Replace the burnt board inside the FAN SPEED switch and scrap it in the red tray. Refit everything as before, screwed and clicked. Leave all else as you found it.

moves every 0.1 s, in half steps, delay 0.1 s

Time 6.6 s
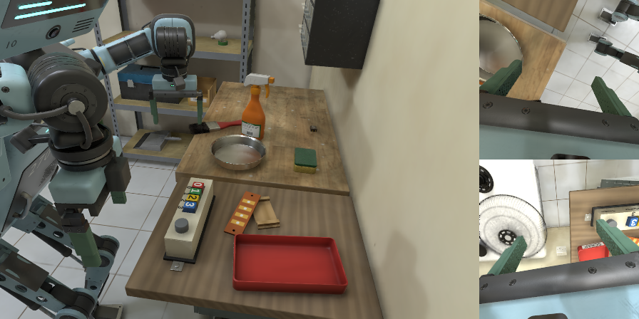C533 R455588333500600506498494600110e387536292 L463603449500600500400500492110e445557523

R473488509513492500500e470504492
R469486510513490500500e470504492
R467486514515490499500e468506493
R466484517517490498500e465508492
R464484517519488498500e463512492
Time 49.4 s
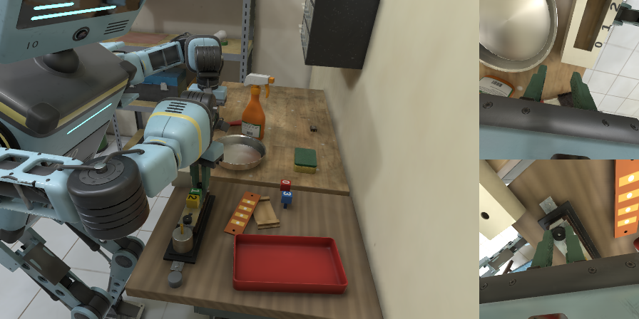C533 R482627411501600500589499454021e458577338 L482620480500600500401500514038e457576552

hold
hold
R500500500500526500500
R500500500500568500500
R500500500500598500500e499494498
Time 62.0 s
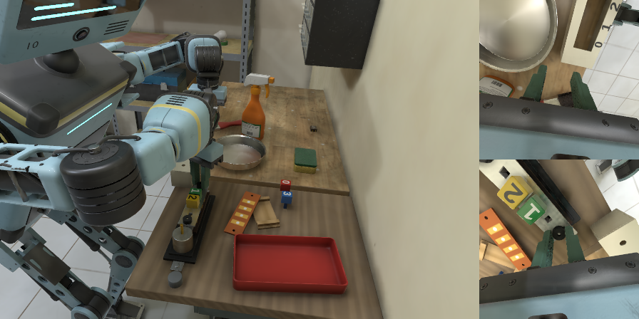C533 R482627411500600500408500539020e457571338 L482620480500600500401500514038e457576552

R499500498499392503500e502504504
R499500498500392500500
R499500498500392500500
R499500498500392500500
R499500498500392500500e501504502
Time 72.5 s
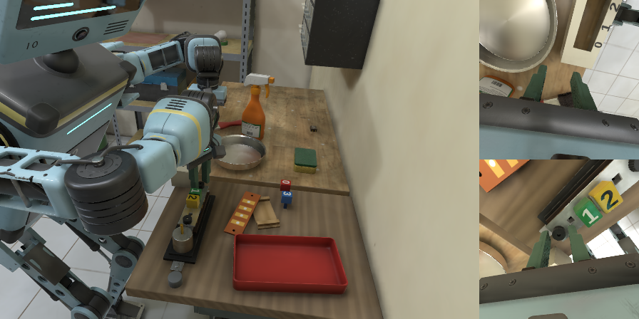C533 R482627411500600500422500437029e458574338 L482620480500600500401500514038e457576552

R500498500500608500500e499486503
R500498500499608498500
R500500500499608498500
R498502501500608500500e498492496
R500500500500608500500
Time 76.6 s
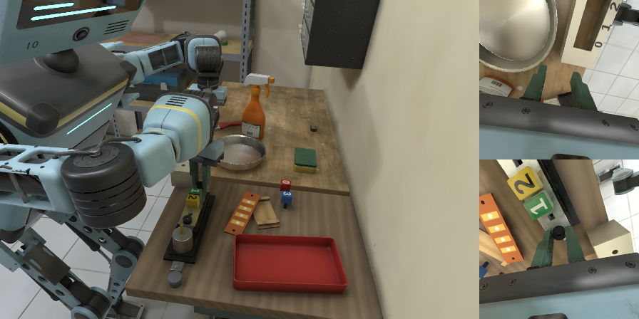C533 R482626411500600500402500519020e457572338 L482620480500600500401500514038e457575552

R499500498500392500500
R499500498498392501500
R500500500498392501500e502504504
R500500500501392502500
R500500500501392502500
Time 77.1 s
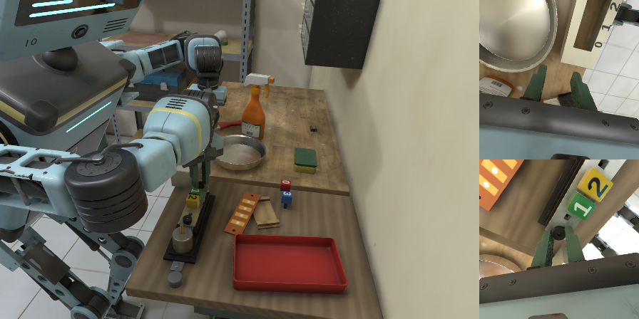C533 R482626411500600500433500426020e457574338 L482620480500600500401500514038e457575552

R500500500500392500500
R500500500500392500500e501500502
R500500500500392500500
R500500500500390500500
R500500500500390500500
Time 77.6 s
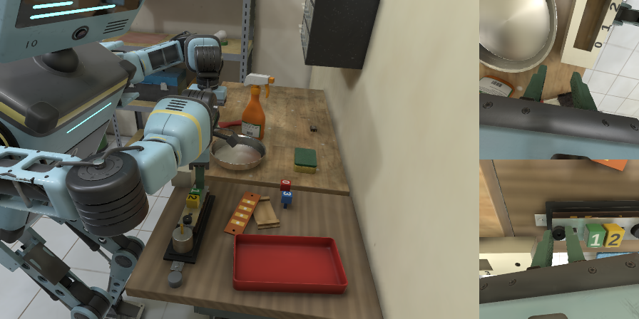C533 R482626411500600500518500402020e458576338 L481620480500600500401500514038e457575552

R500500500500392500500e501502502
R500500500501400502500
R500498500501438502500
R500496500500478500500
R500496500
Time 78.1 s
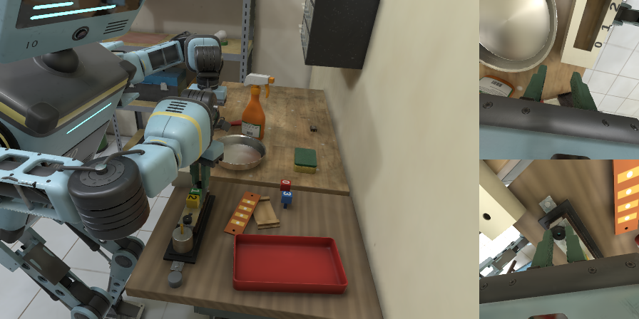C533 R482626411500600500588500453020e458577338 L482620480500600500401500514038e457575552

hold
hold
R501484502
R501470506500502500500
R504464522500516500500
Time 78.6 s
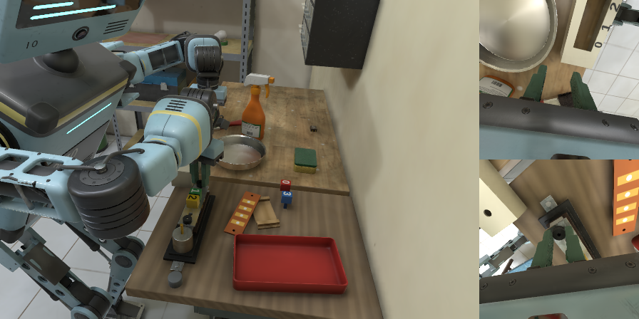C533 R482624411500600500589500454020e458576338 L482620480500600500401500514038e457575552

R509468542500528500500
R512482561500534500500e513482558
R514502571500536500500e513490567
R513526558500536500500e510506557
R507548537501534497500e507520532 Le500502500
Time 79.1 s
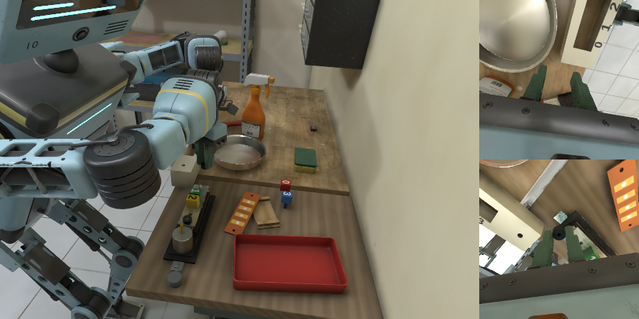C533 R485619426500600500572500431020e461573354 L482620480500600500401500514038e457575552

R503568516501534497500e504534509
R500578504500534500500e504540503
R500560500500536500500
R498542501500532500500
R499522498500520500500
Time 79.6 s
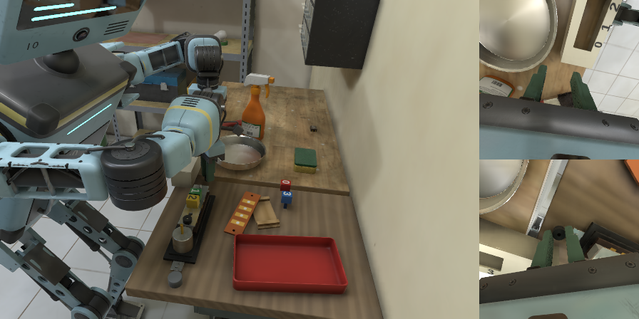C533 R485635429500600500548500412020e462580355 L482620480500600500401500514038e457576552

R500506500
hold
hold
R500502500
R500506500
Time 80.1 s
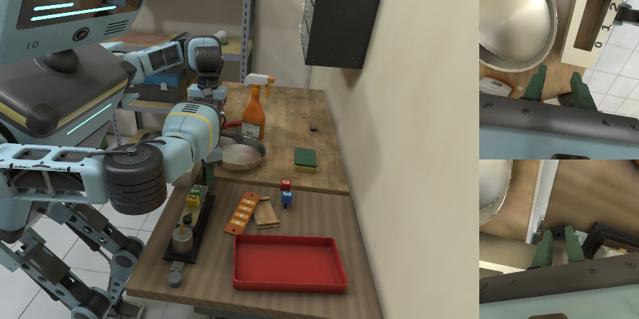C533 R485638429500600500540500408020e462581355 L482620480500600500401500514038e457576552

R500510500
R500510500
R500510500
R500500500
hold
hold
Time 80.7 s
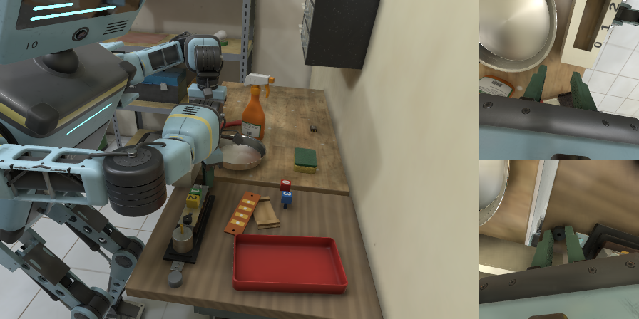C533 R485639429500600500540500408020e462582355 L482620480500600500401500514038e457576552

hold
hold
hold
R500500500500500500511
hold
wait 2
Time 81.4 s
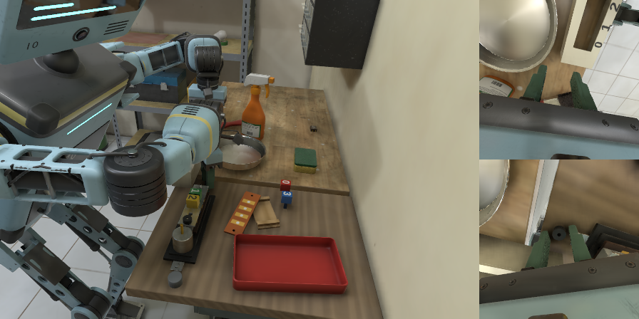C533 R485639429500600500540500408031e462582355 L482620480500600500401500514038e457576552

R500496500
R500480500
R500458500500504500500
R502432499500516500500
R501414497500528500500
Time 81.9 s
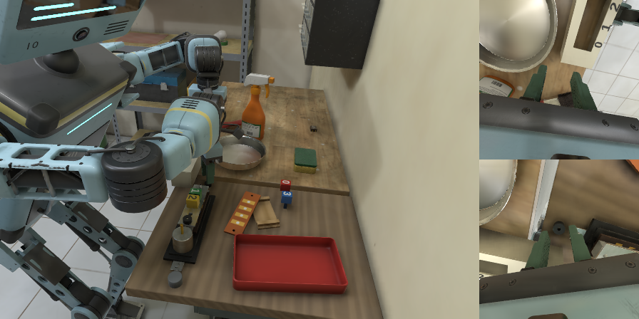C533 R485630429500600500535500406031e461578355 L482620480500600500401500514038e457576552

R498412492500534500500e495450494
R497426479500536500500e494452483
R493454454500536500500
R487482428500536500500
R485500409500536500500
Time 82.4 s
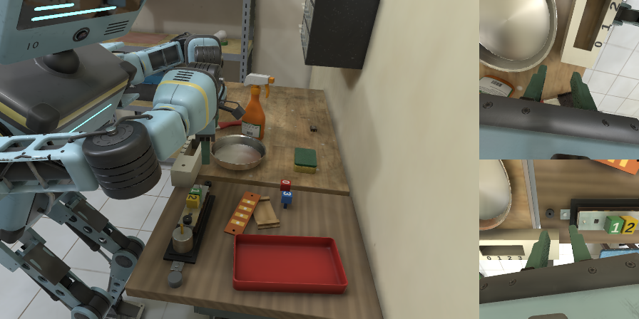C533 R484614421500600500506500400031e460569351 L482620480500600500401500514038e457576552

R484506399500534500500e472502405
R482508395498534501500e464502404
R481508396498534501500e458504409
R482508400501534502500e454508414
R484506408501536502500e454504423
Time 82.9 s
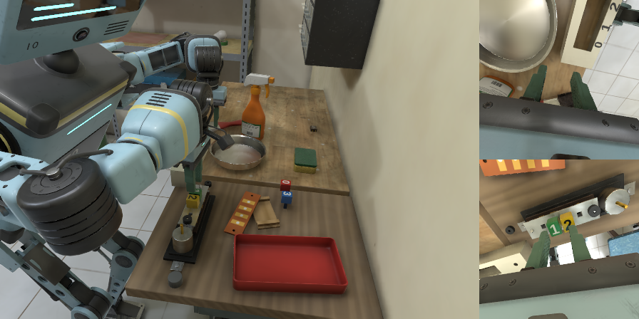C533 R479616391501600500469501405031e449570320 L482620480500600500401500514038e457576552

R488506430498536501500
R493502454498540501500
R498500479498566501500
R499500494500590500500
R500500500499600498500e499488503
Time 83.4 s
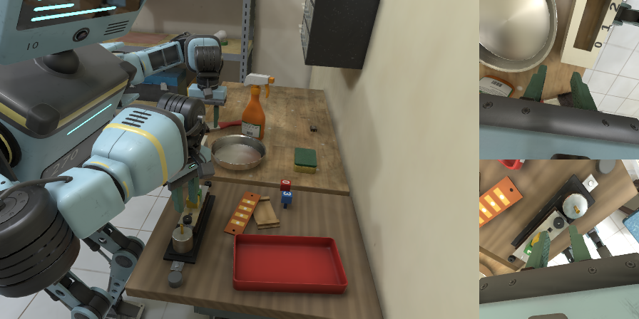C533 R478617380500600500423500436031e443571311 L482620480500600500401500514038e457576552

R500500500498602501500
R501500502500602500500e500486504
R501500502500594500500
R500500500500556500500
hold
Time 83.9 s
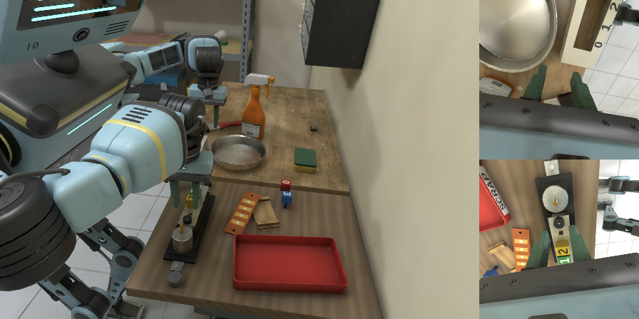C533 R478617380500600500401500512031e442568311 L482620480500600500401500514038e457576552

hold
R500502500
R500518500
R500536500
R498544501e504516498
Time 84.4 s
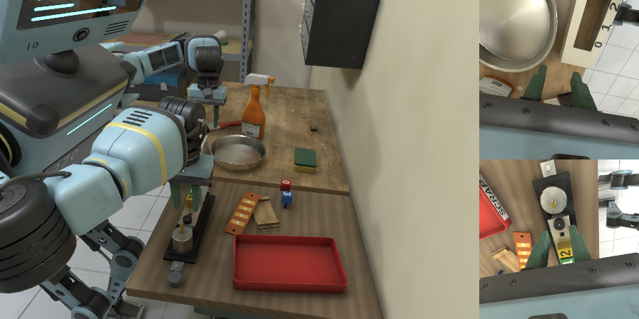C533 R478621380500600500401500513031e442570311 L482620480500600500401500514038e457576552

R498540501
R500526500
R500512500
hold
hold
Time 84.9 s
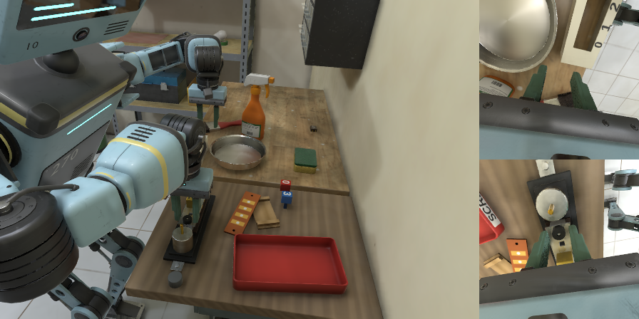C533 R478627380500600500401500513031e443572311 L482620480500600500401500514038e457576552

R500500500500500500479
hold
hold
hold
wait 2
R499500498500456500500
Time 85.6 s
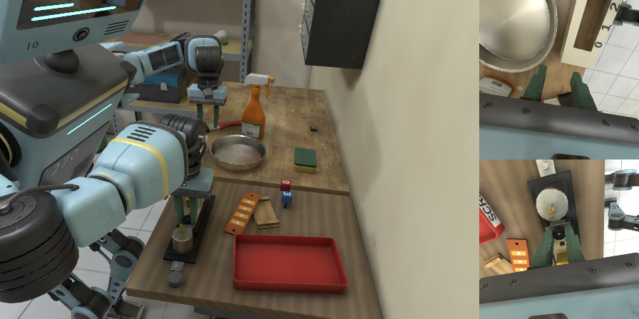C533 R478627380500600500401500513019e443572311 L482620480500600500401500514038e457576552

R499500498500410500500
R500500500500394500500e499502498
R500500500500392500506
R500500500500396500500
R500500500501402502500
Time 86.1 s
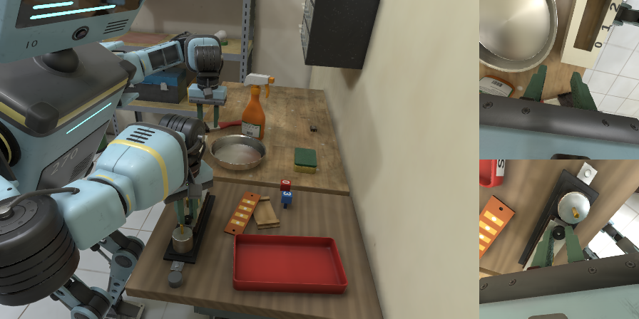C533 R478627380501600500431500428020e443574311 L482620480500600500401500514038e457576552

R500500500501404502500e499502498
R500500500500404500500
R500500500500404500500
R500500500500404500500
R500500500500406500500e499502498
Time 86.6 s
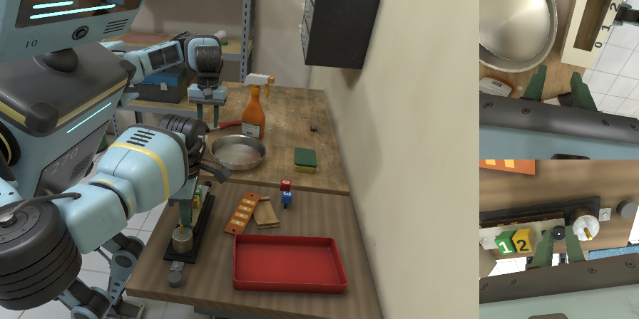C533 R478627380500600500505500400020e443576311 L482620480500600500401500514038e457576552

R500500500500406500500
R500500500500404500500
R501500502501410502500
R501500502501444502500
hold
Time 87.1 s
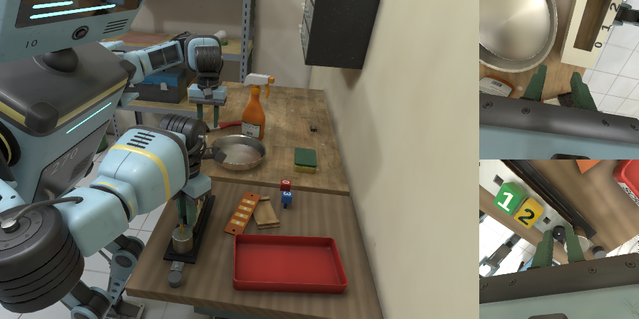C533 R478627380500600500580500440020e443578311 L482620480500600500401500514038e457576552

hold
R501500502502500499500
hold
R501500502500500500510
R501500502500500500509
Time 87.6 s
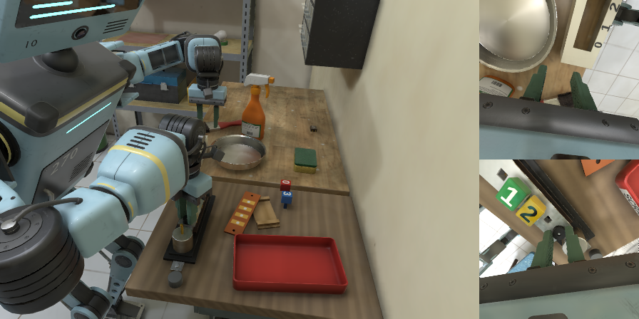C533 R478627380500600500581500441020e443578311 L482620480500600500401500514038e457576552

R500500500
hold
R500500500500508500500
R500500500500546500500e500494500
R500500500500586500500
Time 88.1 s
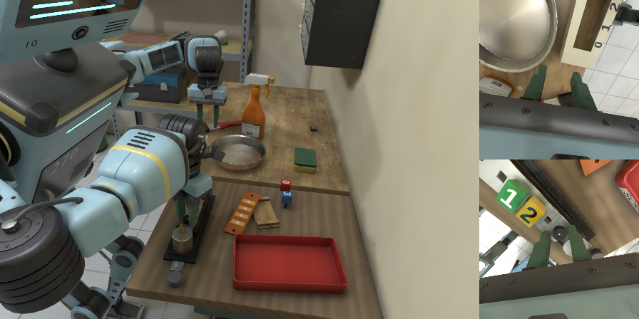C533 R478627380500600500571500430029e443577311 L482620480500600500401500514038e457576552

R500500500500606500500e496488497
R500500500499608498500
R500500500499608498500
R498502501500608500500e499494498
R500500500500608500500
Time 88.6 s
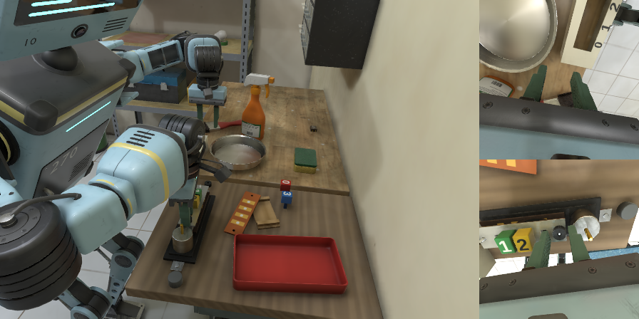C533 R478627380500600500478500402029e443575311 L482620480500600500401500514038e457576552

R499498498498608501500
R502498499500608500500e501492502
R500500500500608500500
R500500500498608501500
R500498500499608498500e499486503
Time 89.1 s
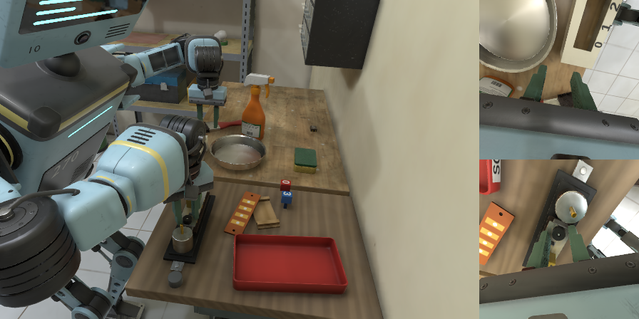C533 R478627380500600500405500468029e443574311 L482620480500600500401500514038e458577552

R500502500499608498500
R500500500500608500500
R500502500501608502500e500490500
R500498500500610500500
R500500500499610498500
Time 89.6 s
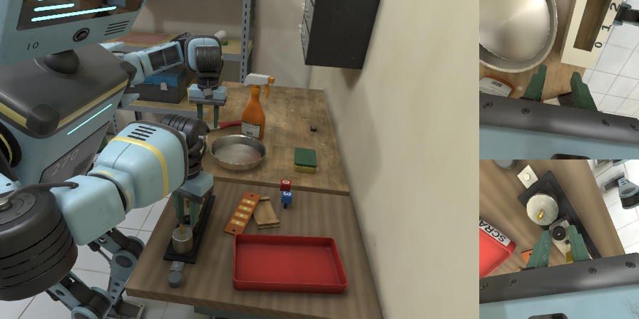C533 R478627380500600500418500557029e443571311 L482620480500600500401500514038e457576552

R500500500500608500500
R500500500500608500500e500486504
R500500500498608501500
R500500500500608500500
R500500500500608500500e498490501
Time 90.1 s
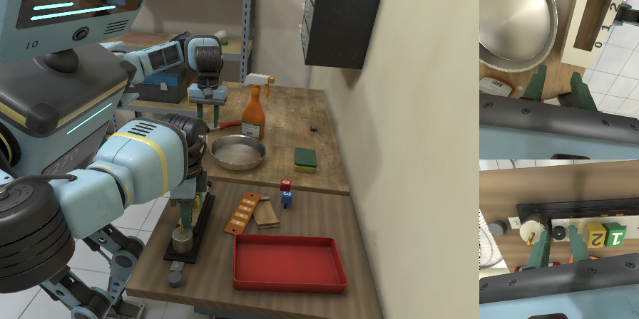C533 R478627380500600500506500600029e442569311 L482620480500600500401500514038e457576552

R500500500500608500500
R500500500499608498500
R500500500499608498500e499488503
R500500500500608500500
R500500500500608500500e496482502
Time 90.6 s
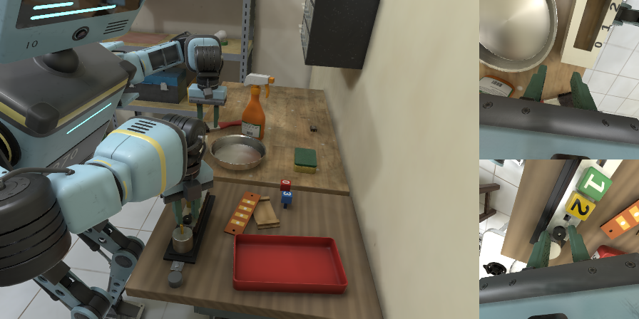C533 R478627380500600500589500546029e442566312 L482620480500600500401500514038e457576552

R500500500500600500500
R500498500500562500500
R500500500500522500500
hold
R500500500500500500487
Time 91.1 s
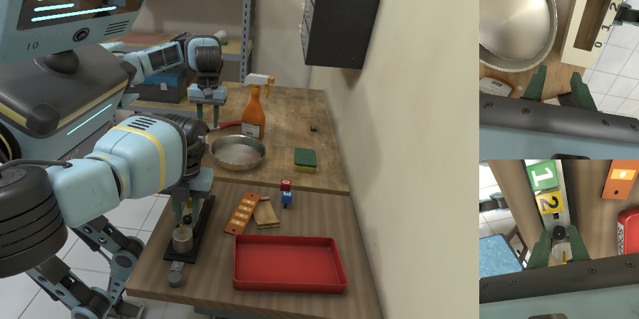C533 R478627380500600500599500489029e442564312 L482620480500600500401500514038e457576552

hold
hold
hold
R500500500500492500500
R500500500500454500495
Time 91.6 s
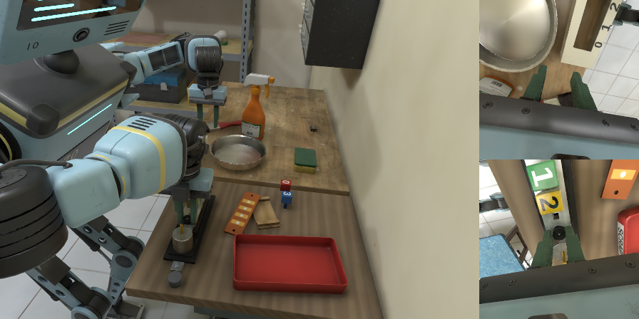C533 R478627380500600500599500490020e441564312 L482620480500600500401500514038e457576552

R500500500500414500500
R500500500500396500500e503508501
R500500500501392502500
R500500500501390502500
R500500500500392500500e502510499
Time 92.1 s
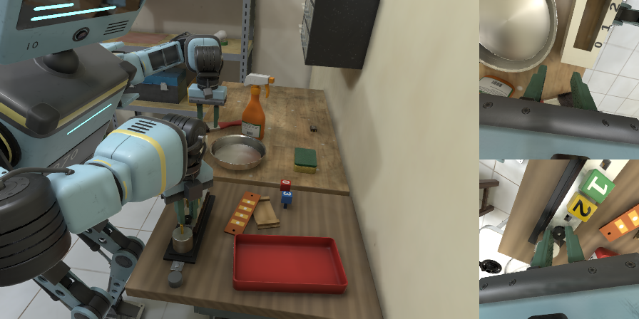C533 R478627380500600500574500568020e442566312 L482620480500600500401500514038e457576552

R500500500500392500500
R500500500500392500500
R500500500501392502500e503510501
R500500500501392502500
R500500500500392500500
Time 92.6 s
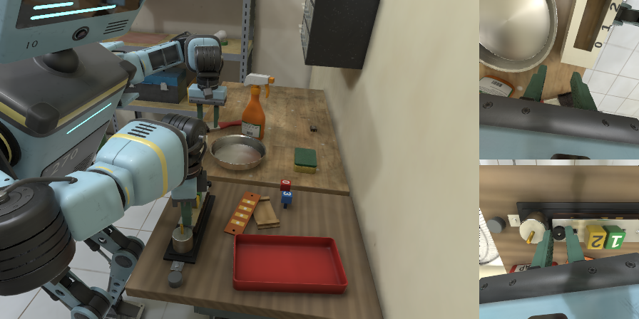C533 R478627380500600500470500595020e443570311 L482620480500600500401500514038e457576552

R500500500500390500500e502506499
R500500500501390502500
R500500500501392502500
R500500500502392499500e499506498
R500500500502392499500
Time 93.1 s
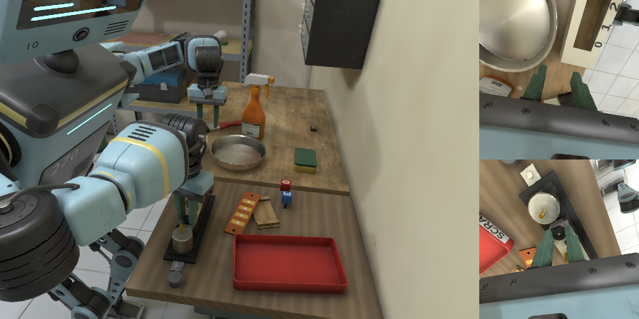C533 R478627380500600500403500523020e443572311 L482620480500600500401500514038e457576552

R500500500501392502500
R500500500500392500500e500504500
R500500500500392500500
R500500500500392500500
R500500500501392502500
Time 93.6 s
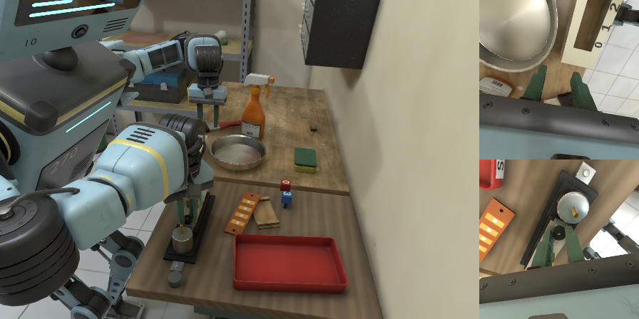C533 R478627380501600500423500437020e443574311 L482620480500600500401500514038e457575552

R500500500501392502500e502504499
R500500500500392500500
R500500500500392500500
R500500500500390500500e501506502
R500500500500390500500
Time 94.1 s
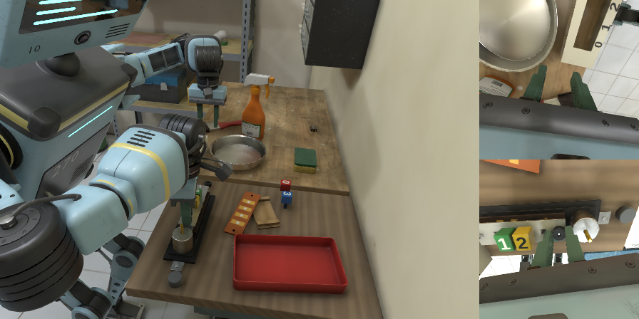C533 R478627380500600500525500403020e443577311 L482620480500600500401500514038e457576552

R500500500500392500500e500502500
R500500500501400502500
R500500500501438502500
R500500500500478500500
hold
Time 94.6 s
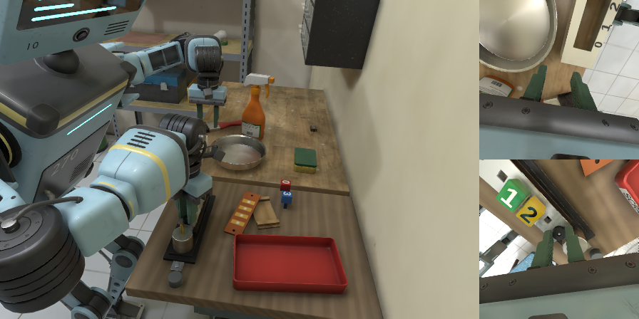C533 R478627380500600500581500441020e443578311 L482620480500600500401500514038e457576552

hold
R500500500500500500510
R500500500500500500509
hold
hold
R500500500500524500500
